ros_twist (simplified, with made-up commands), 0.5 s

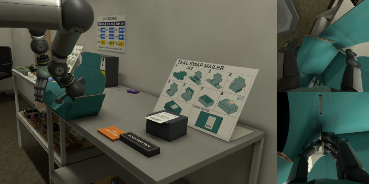R 564 -103 50, 60 8 -79, -4 100 6, 0, tips 0 -9 144, 23 5 147, 0 5 146, -23 4 146. L 470 107 84, 23 12 -97, 87 43 26, 126, tips 0 76 145, 23 -74 147, 0 -76 146, -23 -84 142. Base. Camera 82 -1060 367, 61 76 -22, 78 -62 4

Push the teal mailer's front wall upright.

right_twist: {linear: {x: 0.001, y: 0.000, z: -0.001}, angular: {x: 0.00, y: 0.00, z: 0.00}}
right_gripper: {position: 0.000}
right_thumb: {thumb_x: 0.000, thumb_y: 0.000, thumb_z: 0.000}
right_index: {index_x: 0.000, index_y: 0.000, index_z: 0.000}
right_middle: {middle_x: 0.000, middle_y: 0.000, middle_z: 0.000}
right_ring: {ring_x: 0.000, ring_y: 0.000, ring_z: 0.000}
left_twist: {linear: {x: 0.040, y: -0.043, z: -0.003}, angular: {x: -0.02, y: 0.03, z: 0.00}}
left_gripper: {position: 0.126}
left_thumb: {thumb_x: 0.000, thumb_y: 0.000, thumb_z: 0.000}
left_index: {index_x: 0.000, index_y: 0.000, index_z: 0.000}
left_middle: {middle_x: 0.000, middle_y: 0.000, middle_z: 0.000}
left_ring: {ring_x: 0.000, ring_y: 0.014, ring_z: 0.005}
cmd_vel: {linear: {x: 0.000, y: 0.000}, angular: {z: 0.000}}
